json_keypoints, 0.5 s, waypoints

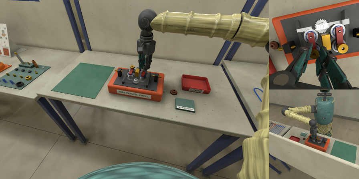R 700 -142 153, 0 0 -100, 75 66 0, 21. Base. Head -7 44. Camera 131 -11 531, 71 -9 -70, -13 -99 0
{"arm": {"points": [700.3, -142.1, 273.4, 685.0, -155.2, 153.4, 715.6, -128.6, 153.4]}, "base": [0.0, 0.0, 0.000], "head": [-0.129, 0.770]}

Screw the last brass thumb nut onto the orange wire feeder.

{"arm": {"points": [700.3, -142.8, 271.1, 685.9, -137.1, 151.1, 715.1, -147.5, 151.1]}, "base": [0.1, 0.1, 0.000]}
